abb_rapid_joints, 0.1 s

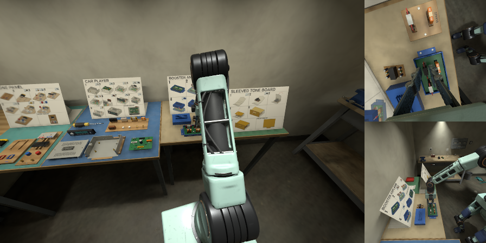R joints 5 44 -14 89 13 48 75, 564 -137 48, 0 1 -100, -99 15 0, 24. Torso joints 377. Base. Head -14 44. Camera 0 115 665, 70 -18 -69, -24 -97 0
MoveAbsJ [5.0,43.8,-14.0,89.5,13.5,48.5,74.6], vmax, fine, tool0;
g_MoveTo 24.5;
Set_torso [376.6];
Set_base [0.0,0.0,0.0];
Set_head [-14.1,43.9];

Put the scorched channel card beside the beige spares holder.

g_MoveTo 0.0;
Set_base [-0.2,0.0,0.0];
Set_head [-14.2,43.8];
